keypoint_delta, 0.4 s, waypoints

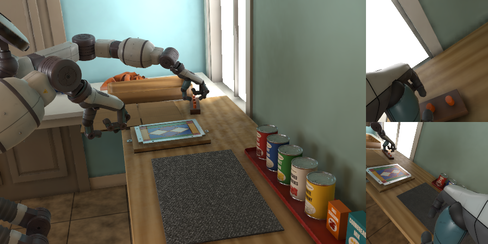R -243 420 1040, -8 98 15, 86 -1 51, 18, tips 24 31 134, 25 86 135, 9 54 92. L 27 594 1877, -1 100 0, -98 -1 -18, 19, tips 25 -31 133, 25 -85 136, 9 -54 92. Camera 641, -2 35 94, 100 6 0

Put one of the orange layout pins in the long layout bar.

R500500500496500498504500502t500500500i500500500m500500500 L499507498505499502496499501t500497500i500505500m500500500
